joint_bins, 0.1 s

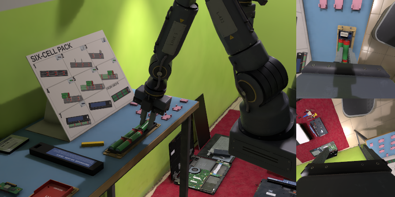R joints -7 9 5 105 -21 72 20, 393 -210 245, 0 0 -100, 0 100 0, 110. L joints -11 30 -33 125 22 8 67, 412 291 35, 29 -2 -96, -92 -29 -27, 17. Torso joints 498. Base. Camera -486 1208 637, 65 -67 -37, -72 -70 0

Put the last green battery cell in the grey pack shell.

128 128 128 128 128 128 128 255 130 128 129 128 128 127 127 0 128 128 128 128
